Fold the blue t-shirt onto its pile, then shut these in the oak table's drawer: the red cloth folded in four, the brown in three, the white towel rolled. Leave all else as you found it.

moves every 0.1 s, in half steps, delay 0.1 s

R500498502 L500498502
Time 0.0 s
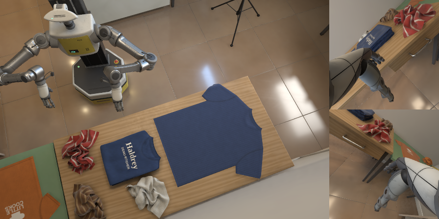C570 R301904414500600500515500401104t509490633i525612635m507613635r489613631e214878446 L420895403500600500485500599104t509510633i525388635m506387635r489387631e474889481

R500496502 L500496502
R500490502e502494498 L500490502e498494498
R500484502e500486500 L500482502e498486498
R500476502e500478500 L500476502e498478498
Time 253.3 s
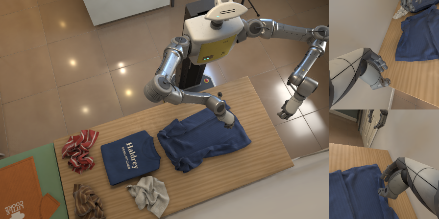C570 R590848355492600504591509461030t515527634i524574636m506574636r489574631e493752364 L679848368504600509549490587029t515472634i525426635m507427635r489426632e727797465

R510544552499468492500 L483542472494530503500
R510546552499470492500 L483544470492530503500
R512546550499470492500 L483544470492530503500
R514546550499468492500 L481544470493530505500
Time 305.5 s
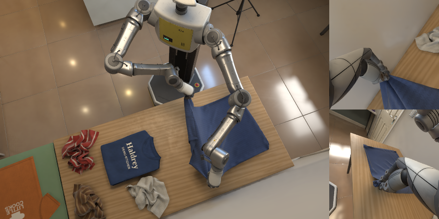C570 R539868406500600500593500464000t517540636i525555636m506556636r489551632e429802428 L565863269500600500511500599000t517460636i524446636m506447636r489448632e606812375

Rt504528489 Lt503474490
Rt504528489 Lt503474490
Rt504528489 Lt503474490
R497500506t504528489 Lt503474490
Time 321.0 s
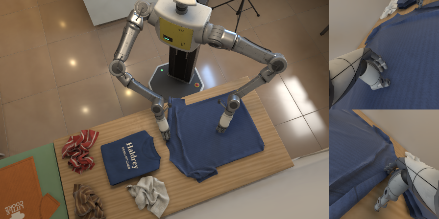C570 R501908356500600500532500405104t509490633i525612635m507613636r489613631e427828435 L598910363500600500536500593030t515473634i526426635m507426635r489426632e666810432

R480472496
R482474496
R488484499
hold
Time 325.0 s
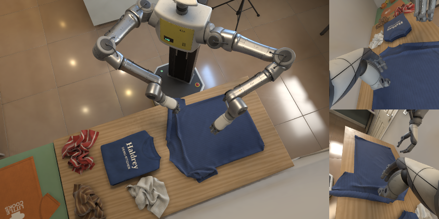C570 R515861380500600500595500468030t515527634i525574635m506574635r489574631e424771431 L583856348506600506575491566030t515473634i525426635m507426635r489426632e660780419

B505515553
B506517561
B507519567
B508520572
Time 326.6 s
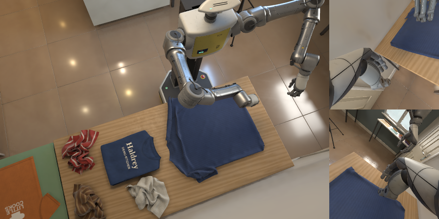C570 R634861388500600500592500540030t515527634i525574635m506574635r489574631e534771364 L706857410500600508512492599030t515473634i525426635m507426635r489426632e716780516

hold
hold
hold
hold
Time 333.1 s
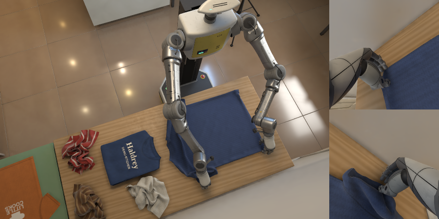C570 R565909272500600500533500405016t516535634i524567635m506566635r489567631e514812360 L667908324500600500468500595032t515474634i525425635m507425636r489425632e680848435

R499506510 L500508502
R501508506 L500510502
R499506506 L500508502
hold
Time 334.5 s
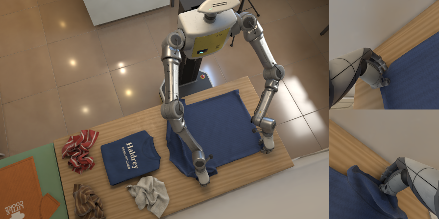C570 R564911274500600500533500405007t517539634i524563635m506562635r489562631e512814361 L667910325500600500468500595023t515470634i525430635m507432636r489432632e679849435

R497500506t500503500i500495500m500495500r500496500 L499504506t501495500i500504500m500506500r500506500
R499500506t501504500i500495500m500495500r500496500 L499504506t501495500i500504500m500506500r500506500
R499500506i500495500m500495500r500496500 L499504506t501494500i500504501m500506500r500506500
Rt501504500i500494499m500495499r500496500 L497504506t501494499i500504500m500506499r500506499
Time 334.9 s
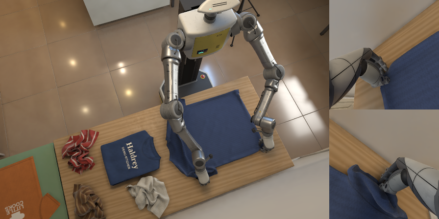C570 R564911274500600500533500405000t517541634i525558636m507557636r489557631e511813361 L667910325500600500468500595013t516466635i525435635m507439636r489440632e679850436

R499500506t501505500i500494499m500494499r500495500 L497504506t501493500i500505500m500506500r500506499
R499500508t501504500 L499504506t501494500i500507500m500506500r500506500
Rt501510497i498493498m500496498r500497500 L499504506t501494500m500506500
Rt502520493i497488495m499492496 Lt500497499i500507499
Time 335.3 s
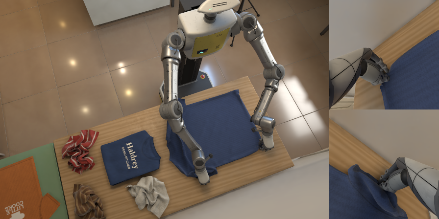C570 R564910275500600500533500405000t517541636i526555636m507555637r489552631e510813360 L667910326500600500468500595003t516462635i525440636m507444637r489447632e680850437

Rt503526490i496485494m499490495 Li500508498
Rt503526490 Lt501491497i499505498m499505497
Rt503524490 Lt502482495i498507497m499507496
R500500504t503523490i495485494 Lt503474491i497510495m499509495
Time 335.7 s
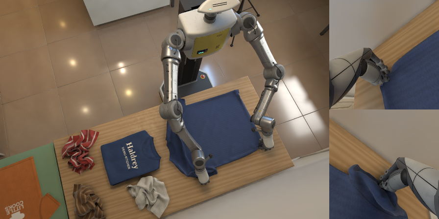C570 R564911275500600500533500405000t518545635i527554636m507549634r489551631e510813360 L666910326500600500468500595001t516463635i525445636m507446637r489448632e680850437

Rt503523490 Lt503474490i497512495
Rt502523491 Lt503474490
Rt502521491i493488495 Lt503475490
Rt502521491 Lt503475491
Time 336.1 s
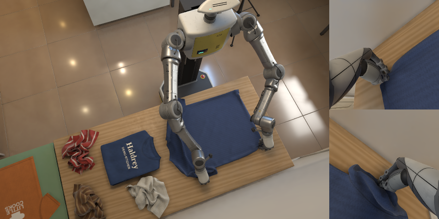C570 R564911275500600500533500405000t518547634i529552635m507550634r489551631e510813361 L666910326500600500468500595000t517461635i525444636m507446637r489448632e680850437

R500496502t502518492 L500504502t503475491
R502482498t501517492i494491496 L502498498t503475491
R503466494t501517492e515476496 L503490494t503475491
R503456492t501517492e517468494 L503482492t503475491
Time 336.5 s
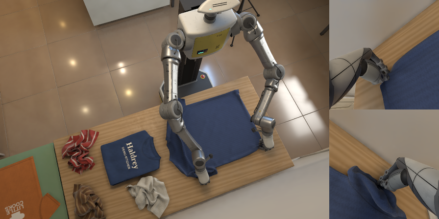C570 R564909274500600500533500405000t519551633i528552635m507549634r489551631e510812360 L667910326500600500468500595000t517460635i525444636m507445637r489448632e680850437

R503452492t501517492i494487494e517468496 L503476492t503475491m499510495
R503450492498500500500t502517492 L505480489t503475491
R501446490496500500500t502517492i495485494 L508488481t503475490
R501448490494500499500t499496501i500499499m500506501r500504500 L509492477t503475490
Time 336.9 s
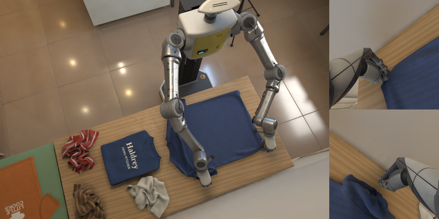C570 R565898271500600499533499405000t519550633i525556636m507549634r489551631e511805359 L668906323500600500468500595000t517460635i525444636m506445637r489448632e680847435

R501448490494500497500i499498499 L509492479t503475490i497513494
R501446488494500497500 L509492479t503475490
R503446488494500497500t501510496i496490496m500499500 L509490479t503475490
R503448490t501505498i498493497m500501501e514474500 L509492479t503475490
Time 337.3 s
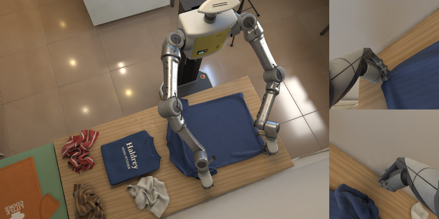C570 R566887267502600494533494406000t518549633i526557636m506552634r489555631e509798359 L670905317500600500468500595000t517459635i525444636m506445637r489448632e677845430

R501450490496500500500t500499500i499496499m500502502e512474499 L508492481t503475490
R500466496496500500500t500498500i499496499m500503501e506488501 L505494491t503475490
Ri499496499m500503501e508504499 L502494498t503475490
L500496502t503475490
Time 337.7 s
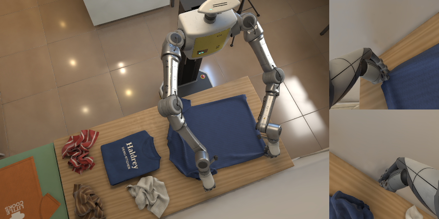C570 R566879265503600492533491406000t518549633i526558637m506551634r489555631e508793359 L671904313500600500468500595000t517459635i525444636m506445637r489448632e674843426

Lt503475490
Ri499497499 Lt503475490
Rt500499500m500503502 Lt503475490
Lt503475490
Ri499498499 Lt503475490
R497498506 Lt503475490
Rt500498499i500498499 Lt503475490
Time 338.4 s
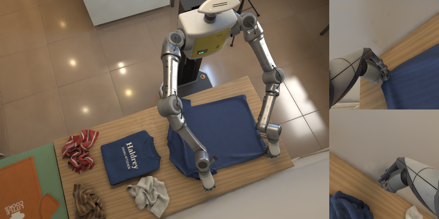C570 R566879265503600492533491406000t518549632i526557636m506552634r489555631e508793359 L671904313500600500468500595000t517459635i525444636m506445637r489448632e674843426

R499498506 Lt503475490
Rt500498500m499503501 Lt503475490
R501510510498500500500t500498501i500499500m500504501r500501500 Lt503475490
R504538519494500499500t499493501i501504501m500507501r500505500 Lt503475490
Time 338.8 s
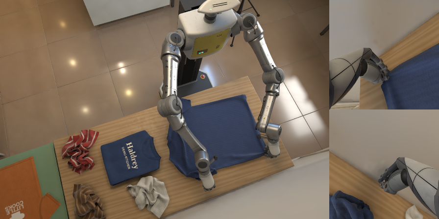C570 R566879265503600492533491406000t518547632i527557636m506553635r489555631e508793359 L671904313500600500468500595000t517459635i525444636m506445637r489448632e674843426

R505560523492500497500t498487501i501511501m500511500r500509500 Lt503475490
R505570525492500497500t498487501i500512500m500511500r500508500 Lt503475490
R507568525492500497500i499508499r500508500 Lt503475490
R507568527493500495500i498503499e499576508 Lt503475490
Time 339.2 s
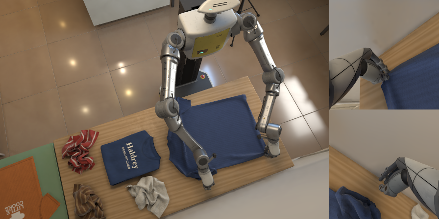C570 R567890268504599487532487406012t516536633i527565637m505564635r489563631e504804360 L671904313500600500468500595000t517459635i525444636m506445637r489448632e674843426

R505560523t500500501m501501500 Lt503475490
R503542512 Lt503475490
R499528506498500500500i500499500 Lt503475490
R499524506t500501500i500499500 L500498504t503475490
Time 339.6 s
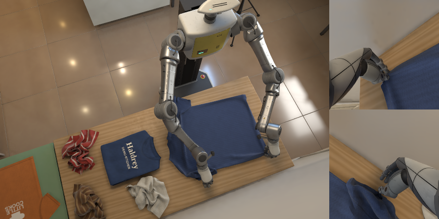C570 R568903272505599484532483407019t516533634i525568636m506567635r489568631e503816362 L671904313500600500468500595000t517459635i525444636m506445637r489448632e674843426

R499524506 Lt503475490
R500524504t500501500i499499500m500499500 Lt503475490
R500520500 Lt503475490
R503510492 Lt503475490
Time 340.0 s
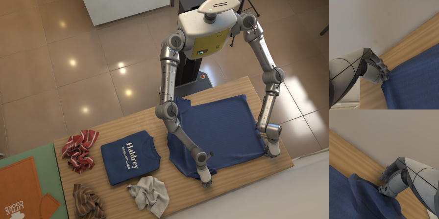C570 R568909272505598484532483407017t516534634i525567636m506567635r489568631e504822363 L671904314500600500468500595000t517459635i525444636m506445637r489448632e674843426

R504502484 Lt503475490
R506502481 Lt503475490
R507502479 Lt503475490
R504502480 L500498502t503475490
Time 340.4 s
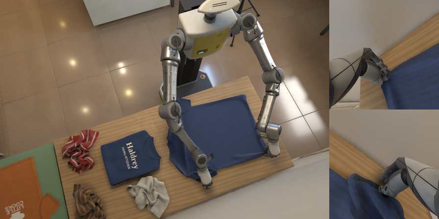C570 R569910269505599484532483407015t516535634i525567636m506566635r489568631e510824363 L671904314500600500468500595000t517459635i525444636m506445637r489448632e674843426

R504502482 Lt503475490
R504502482 Lt503475490
R502502480 Lt503475490
R502502480t500499501 Lt503475490
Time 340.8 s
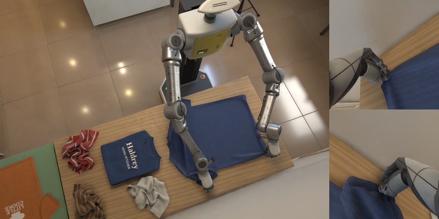C570 R571910263506599484532483407015t516535634i525567636m506566635r489568631e520826364 L671904314500600500468500595000t517459635i525444636m506445637r489448632e674843426

R504490486502498502500t499495501i500503500m500504500r500503500 Lt503475490
R496470498505494505500t498490501i500507500m500507500r500506500 Lt503475490
R489456507509490507500t498490500i500508500m500508500r500507500 Lt503475490
R484446512513490508500t499495500 Lt503475490
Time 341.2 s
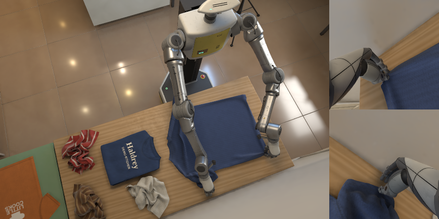C570 R571908260505599487534486407022t515531635i525569636m506570635r489570631e528823364 L671904313500600500468500595000t517459635i525444636m506445637r489448632e674843426

R488444519513488508500t500499499 Lt503475490
R490446519515486508500 Lt503475490
R490456515513490506500 Lt503475490
R494476515 Lt503475490
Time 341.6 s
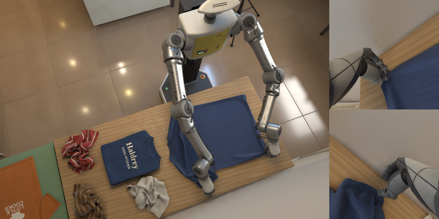C570 R568898261501600496543496410032t515526634i525575636m507575635r489575631e525814361 L671904314500600500468500595000t517459635i525444636m506445637r489448632e674843426

Lt503475490
Lt503475490
Lt503475490
Lt503475490
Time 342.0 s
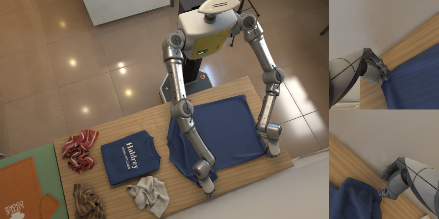C570 R568895261500600500545500411032t515526634i525575636m507575635r489575631e525812361 L671904314500600500468500595000t517459635i525444636m506445637r489448632e674843426

R499498510t500501500i500499500m500499500r500499500 Lt503475490
R500510516500506500500t500503500i500497500 Lt503475490
R499526526500514500500t500501500i500499500 Lt503475490
R494534530498518500500 Lt503475490
R494534530498516500500 Lt503475490
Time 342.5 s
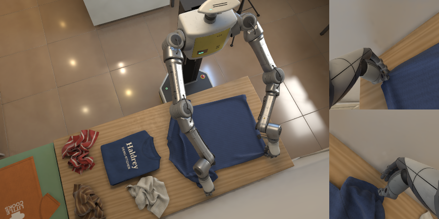C570 R568899263500600500540500408029t515528634i525573636m506574635r489574631e524812361 L671904314500600500468500595000t517459635i525444636m506445637r489448632e674843426

R497530524500510498500 Lt503475490
R498522514 Lt503475490
R499518510500502500500 Lt503475490
R499516510 Lt503475490
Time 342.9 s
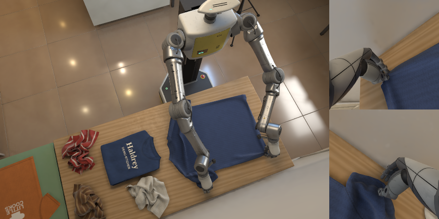C570 R567906266500600500533500406030t515527634i525574636m506574635r489574631e523813361 L671904314500600500468500595000t517459635i525444636m506445637r489448632e674843426

R499516510 Lt503475490
R497516510i500497500m500499500r500499500 Lt503475490
R497510512t501504500i500494500m500495500r500496500 Lt503475490
Ri500494500r500495500 Lt503475490
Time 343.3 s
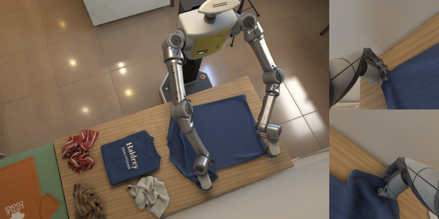C570 R567911267500600500532500405030t515527634i525573636m506574635r489574631e525817362 L671904314500600500468500595000t517459635i525444636m506445637r489448632e674843426

R499498512i500493499m500495500r500495500 Lt503475490
R499498512t501504500i500494499m500495500r500495500 Lt503475490
R499498512i500494500m500495500r500495500 Lt503475490
R497498512t500503500m500495500r500495500 Lt503475490
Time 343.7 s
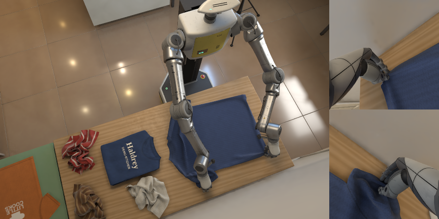C570 R567911267500600500532500405019t515531634i525565635m506568635r489568631e524817362 L671904314500600500468500595000t517459635i525444636m506445637r489448632e674843426

R497498512t501504500i500496500m500495500r500495500 Lt503475490
R499498512i500494500m500495500r500495500 Lt503475490
Rt501504500m500495500r500495500 Lt503475490
R497498512t501504500i500494500m500495500r500495500 Lt503475490
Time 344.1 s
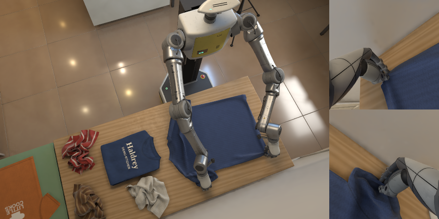C570 R567911268500600500532500405008t516535634i525559636m506561635r489561631e523816361 L671904314500600500468500595000t517459635i525444636m506445637r489448632e674843426

Rt501504500i500494499m500495500r500495500 Lt503475490
R497498512t501504501i500494499m500495500r500495500e492512503 Lt503475490
Rt501505500m500494499r500495500 Lt503475490
Rt501506500r500495500 Lt503475490
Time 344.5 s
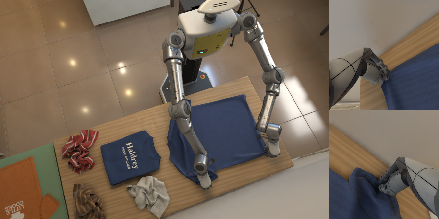C570 R566911269500600500532500405001t516538635i526554636m507556636r489555631e521816361 L671904314500600500468500595000t517459635i525444636m506445637r489448632e674843426

Rt501506499m500495499r500497500 Lt503475490
Rt501511497i498494498m500496498 Lt503475490
Rt502520493i497490496m499493497 Lt503475490
Rt503527490i496487494m499492495 Lt503475490
R499500508t503526490 Lt503475490
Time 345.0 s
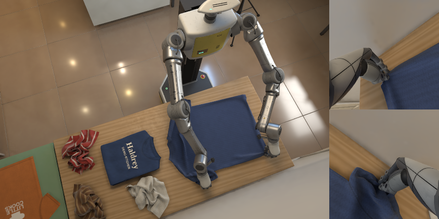C570 R566911269500600500532500405000t517539635i525552635m507554636r489551632e521816361 L671904314500600500468500595000t517459635i525444636m506445637r489448632e674843426

Rt503526490 Lt503475490
Rt503525490i497486494 Lt503475490
Rt503525490 Lt503475490
R499494508t503525490 Lt503475490
R497478506t503525490 Lt503475490
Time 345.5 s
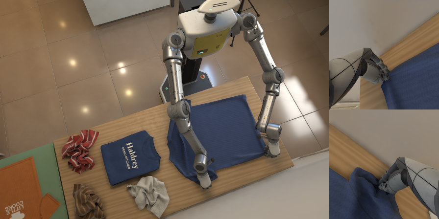C570 R566911269500600500532500405000t517540635i524554635m507554636r489551632e521816361 L671904314500600500468500595000t517459635i525444636m506445637r489448632e674843426

R498462504t503525490 Lt503475490
R498452504t503525490 Lt503475490
R497450506t503525490 Lt503475490
R496444502496500498500t503525490 Lt503475490
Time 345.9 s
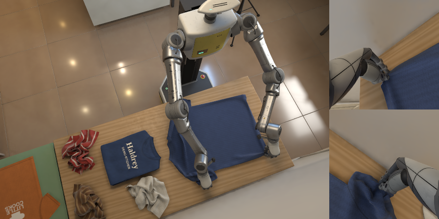C570 R566903268500600500532500405000t517540635i524553635m507554636r489551632e518810360 L671904314500600500468500595000t517459635i525444636m506445637r489448632e674843426

R494442501494500497500t503525490 Lt503475490
R494442501t503525490e488464497 Lt503475490
R494442501496500498500t503525490e493464495 Lt503475490
R496440500494500497500t503525490e488466499 Lt503475490
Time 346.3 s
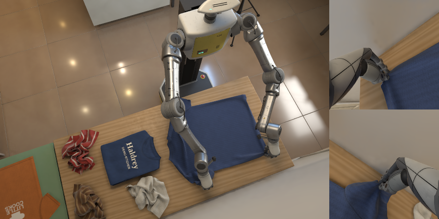C570 R565891267501600497532496405000t517540635i524553635m507554636r489551632e512801359 L671904313500600500468500595000t517459635i525444636m506445637r489448632e674843426

R496442502494500499500t503525490e486468498 Lt503475490
R496440500494500497500t503525490 Lt503475490
R496450502496500498500t503525490 Lt503475490
R496472503t503525490 Lt503475490
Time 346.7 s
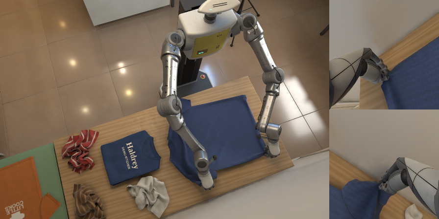C570 R565878265503600492532491406000t517540635i524553635m507554636r489551632e507793359 L671904314500600500468500595000t517459635i525444636m506445637r489448632e674843426

R498490504t503525490 Lt503475490
Rt503525490 Lt503475490
Rt503525490 Lt503475490
Rt503525490 Lt503475490
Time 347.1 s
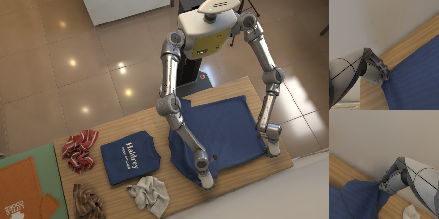C570 R564876265503600492532491406000t517540635i524553635m507554636r489551632e506790359 L671904314500600500468500595000t517459635i525444636m506445637r489448632e674843426

Rt503525490 Lt503475490
Rt503525490 Lt503475490
Rt503525490 Lt503475490
Rt503525490 Lt503475490
Rt503525490 Lt503475490
R500494504t503525490 Lt503475490
R500484498t503525490 Lt503475490
R499472492t503525490 Lt503475490
R499468490t503525490 Lt503475490
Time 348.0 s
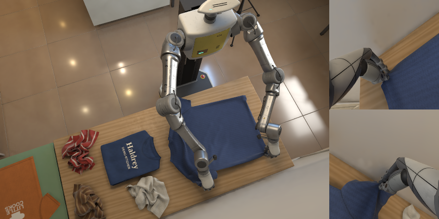C570 R564875264503600492532491406000t517540635i524553635m507554636r489551632e507790359 L671904313500600500468500595000t517459635i525444636m506445637r489448632e674843426

R498472496t503525490 L499494506t503475490
R494476517504500502500t503525490 L497486512t503475490
R488478537506500503500t503525490e487468505 L494480519t503475490
R484482546506500503500t503525490 L493476521t503475490
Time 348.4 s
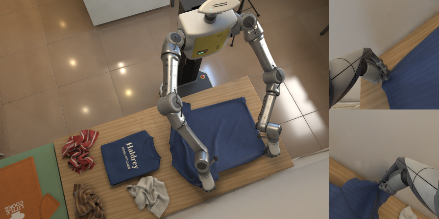C570 R564870264502600493532493406000t517540635i524553635m507554636r489551632e507786359 L671903314500600500468500595000t517459635i525444636m506445637r489448632e675843427

R482482546508500503500t503525490 L493476521t503475490
R484484546508500503500t503525490 L493478521t503475490e515490506
R486488547508500503500t503525490 L496480520t503475490
R486498549508500503500t503525490 L496486520t503475490
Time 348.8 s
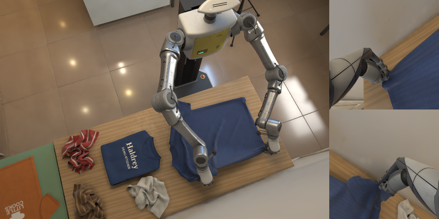C570 R561866273501600497532497405000t517540635i524553635m507554636r489551632e500778361 L669898318500600500468500595000t517459635i525444636m506445637r489448632e680842431

R484506550508500501500t503525490 L493490521t503475490
R484510552508500501500t503525490e481490506 L491492521t503475490
R482510552506500503500t503525490e485490504 L493492521t503475490
R482510550506500503500t503525490 L495494522t503475490
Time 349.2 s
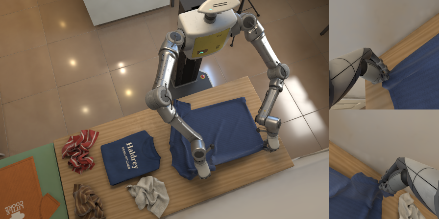C570 R557867284499600503532503405000t517540635i524553635m507554636r489551632e491773364 L668896323500600500468500595000t517459635i525444636m506445637r489448632e684843435

R486510551508500501500t503525490 L493494521t503475490
R484510550508500501500t503525490 L493492521t503475490
R484512548506500503500t503525490 L494494519502500500500t503475490
R487520545506500503500t503525490 L494500517506500501500t503475490
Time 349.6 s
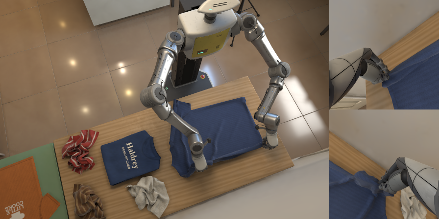C570 R554869294498600507532507406000t517540635i524553635m507554636r489551632e486772365 L667895327500600500468500595000t517459635i525444636m506445637r489448632e685843437

R487526541506500503500t503525490 L494504515508500503500t503475490
R487530539506500501500t503525490 L496506516508500503500t503475490
R487528539506500501500t503525490e496508500 L496508516510500503500t503475490
R487528539506500503500t503525490 L496508516510500503500t503475490
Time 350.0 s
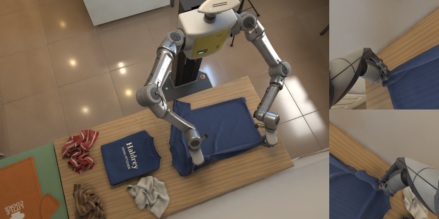C570 R551875303496599510532511406000t517540635i524554635m507554636r489551632e482774366 L666896330499600504468495594000t517459635i525444636m506445637r489448632e686843438

R487528539506498503500t503525490 L496506518508500503500t503475490
R487530541506500501500t503525490 L496506518508500503500t503475490
R487528541506500501500t503525490 L494506515510500503500t503475490
R487528539506500503500t503525490 L494506515510500503500t503475490
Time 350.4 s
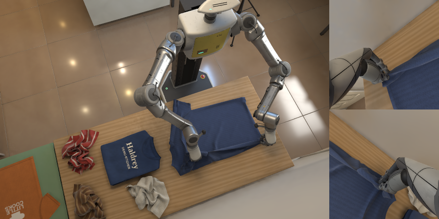C570 R548882311495599514532515406000t517540635i524554635m507554636r489551632e479776367 L665898334496599511468488594000t517459635i525444636m506445637r489448632e686843438

R487528539506500503500t503525490 L496506516508500503500t503475490
R489528539506500501500t503525490 L496506516508500503500t503475491
R490524535506500501500t503525490 L496506514508500503500t503475491
R494512519t503525490 Lt503475490
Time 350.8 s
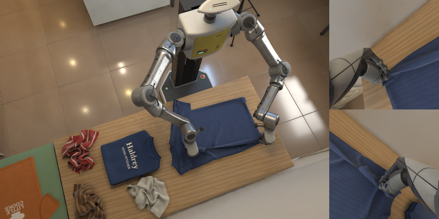C570 R545888319494598519532520407000t517540635i524554635m507554636r489551632e476780368 L663900337494598517468482593000t517459635i525444636m506445637r489448632e686843437

Rt503525490 L500498504502500500500t503476490
Rt503525490 Lt503476490
Rt503525490 Lt503476490
Rt503525490 Lt503476490
